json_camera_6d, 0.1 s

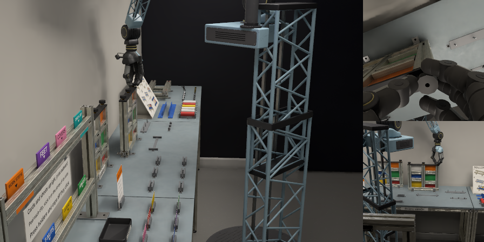R -273 -214 2536, 0 96 28, 45 -25 86, 23, tips 0 -19 174, 30 5 173, 0 28 179, -30 5 172. Base. Camera 1621, 1 -96 -28
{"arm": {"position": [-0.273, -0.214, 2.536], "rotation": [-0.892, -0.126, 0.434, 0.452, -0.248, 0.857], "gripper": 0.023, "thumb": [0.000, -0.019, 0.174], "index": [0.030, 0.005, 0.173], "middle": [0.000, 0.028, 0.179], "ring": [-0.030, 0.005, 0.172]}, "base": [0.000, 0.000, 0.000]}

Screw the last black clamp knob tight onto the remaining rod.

{"arm": {"position": [-0.276, -0.215, 2.539], "rotation": [-0.604, -0.222, 0.765, 0.797, -0.165, 0.581], "gripper": 0.008, "thumb": [0.000, 0.005, 0.163], "index": [0.030, 0.005, 0.172], "middle": [0.000, -0.002, 0.170], "ring": [-0.030, 0.006, 0.172]}, "base": [0.000, 0.000, -0.001]}
